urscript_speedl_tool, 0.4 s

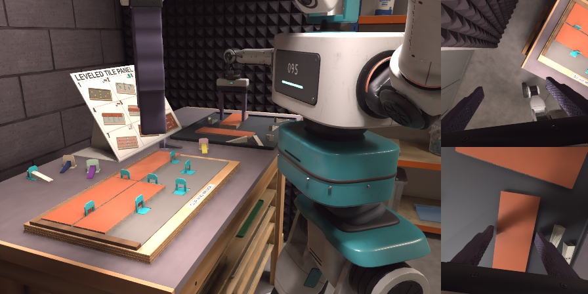R 50 344 1481, 0 100 0, -96 0 28, 85. L -85 84 410, 0 100 0, -24 0 97, 128. Base. Camera 1277, 0 31 95, 100 1 0

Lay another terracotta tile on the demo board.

speedl(in_tool([0.000, -0.001, 0.011, 0.00, 0.00, 0.00]), a=5) # right
rq_move(86) # right
speedl(in_tool([0.000, 0.000, 0.000, 0.00, 0.00, 0.00]), a=5) # left
rq_move(0) # left
set_base([0.000, 0.000, 0.000])
